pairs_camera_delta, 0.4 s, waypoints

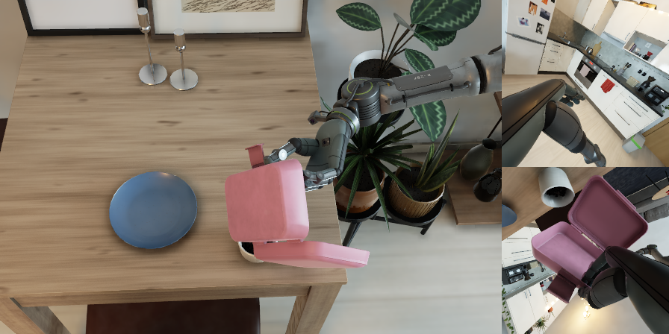R 37 -3 962, -84 5 -55, 10 99 -8, 0, tips 18 48 147, 23 63 147, 5 63 147, -15 63 145, -34 73 130. L -63 768 359, -81 -8 57, 41 -77 48, 114, tips 18 13 147, 25 -124 148, 5 -124 149, -15 -125 145, -33 -123 122. Camera 1837, 3 -54 -84

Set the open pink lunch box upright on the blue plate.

R: position x=-55 y=-7 z=-32 rotation rx=+9.9 ry=+14.9 rz=-18.8 thumb thumb_x=+4 thumb_y=+33 thumb_z=-17 index index_x=+0 index_y=-24 index_z=-12 middle middle_x=+0 middle_y=-6 middle_z=-3 ring ring_x=+1 ring_y=-2 ring_z=+0 little little_x=-2 little_y=-1 little_z=+0 | L: position x=+0 y=+0 z=+0 rotation rx=+0.0 ry=-0.1 rz=+0.0
